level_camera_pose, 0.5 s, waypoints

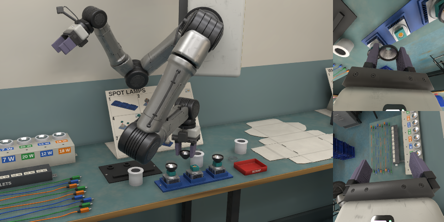R -384 253 1496, -67 60 -43, -48 10 87, 94. L 79 624 1411, 0 100 0, 93 0 -37, 44. Base. Camera 746, 0 31 95, 100 -1 0
R404563624433560457452510587094 L520656603500600500593500463044 B500500500

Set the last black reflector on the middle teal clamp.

L529663605500600500593500463040
